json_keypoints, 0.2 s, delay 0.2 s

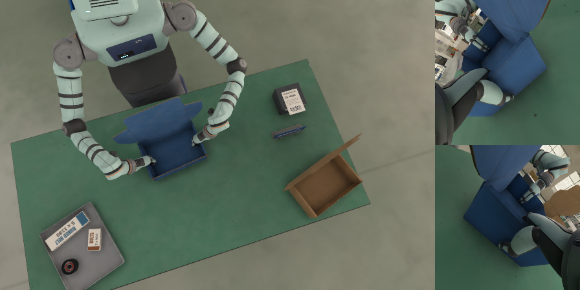R 533 -126 27, 0 5 -100, -1 100 5, 3, tips 13 30 103, 17 45 104, 4 46 103. L 520 130 21, 0 7 -100, -10 99 7, 3, tips 12 -40 103, 17 -55 104, 4 -56 103. Base. Camera 856 76 1259, -23 9 -97, 37 93 0
{"right": {"points": [532.5, -132.3, 146.6, 532.8, -137.6, 26.1, 532.5, -114.5, 27.3], "thumb": [12.9, 29.9, 103.0], "index": [16.9, 45.1, 103.5], "middle": [4.3, 46.1, 102.8]}, "left": {"points": [519.6, 121.3, 141.0, 518.3, 141.3, 22.1, 520.7, 118.2, 20.5], "thumb": [12.2, -39.5, 103.1], "index": [16.6, -54.7, 103.6], "middle": [4.4, -56.1, 103.5]}, "base": [0.0, 0.0, 0.000]}

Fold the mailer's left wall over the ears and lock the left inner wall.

{"right": {"points": [533.6, -133.6, 146.3, 533.1, -139.5, 26.1, 532.8, -119.5, 26.8], "thumb": [17.9, 63.6, 82.7], "index": [16.4, 25.2, 92.5], "middle": [4.1, 34.9, 97.6]}, "left": {"points": [520.0, 121.9, 135.3, 518.6, 140.4, 16.3, 520.6, 120.5, 14.9], "thumb": [19.8, -72.4, 80.7], "index": [16.9, -33.0, 93.9], "middle": [4.3, -47.8, 100.5]}, "base": [-0.1, 0.0, 0.000]}
